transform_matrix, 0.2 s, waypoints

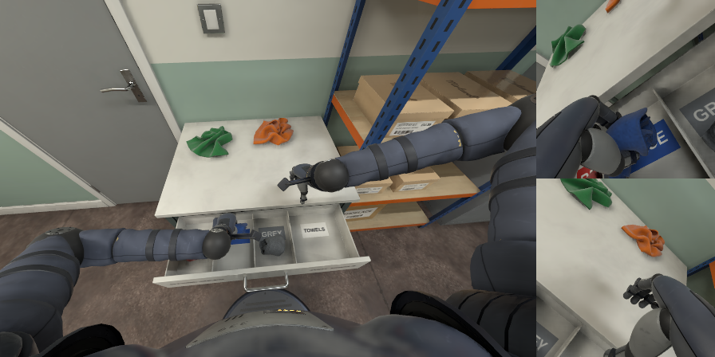R 461 -138 903, 0 -1 -100, 99 14 0, 76, tips 15 1 124, 21 92 125, 4 92 126, -12 93 122, -28 95 107. L 390 99 754, 0 0 -100, -100 -4 0, 11, tips 15 -29 125, 21 -56 126, 4 -55 126, -13 -48 122, -27 -49 110. Base. Head -5 52. Camera 125 -7 1406, 61 -5 -79, -9 -100 0
right matrix: -0.141 0.990 -0.003 0.461 0.990 0.141 -0.005 -0.138 -0.005 -0.004 -1.000 0.903; gripper: 0.076; thumb: 0.015 0.001 0.124; index: 0.021 0.092 0.125; middle: 0.004 0.092 0.126; ring: -0.012 0.093 0.122; little: -0.028 0.095 0.107
left matrix: 0.037 -0.999 0.005 0.390 -0.999 -0.037 -0.003 0.099 0.003 -0.005 -1.000 0.754; gripper: 0.011; thumb: 0.015 -0.029 0.125; index: 0.021 -0.056 0.126; middle: 0.004 -0.055 0.126; ring: -0.013 -0.048 0.122; little: -0.027 -0.049 0.110
base: 0.000 0.000 0.000
head: -0.088 0.907

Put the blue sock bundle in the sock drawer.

right matrix: -0.142 0.990 -0.003 0.461 0.990 0.142 -0.006 -0.138 -0.005 -0.004 -1.000 0.903; middle: 0.004 0.093 0.126; little: -0.028 0.095 0.108
left matrix: 0.046 -0.999 -0.005 0.384 -0.999 -0.046 0.005 0.099 -0.005 0.005 -1.000 0.726; gripper: 0.000; thumb: 0.015 -0.034 0.124; index: 0.021 -0.052 0.125; middle: 0.004 -0.054 0.125; ring: -0.012 -0.048 0.122; little: -0.027 -0.050 0.110
base: 0.001 0.000 0.000
head: -0.086 0.907
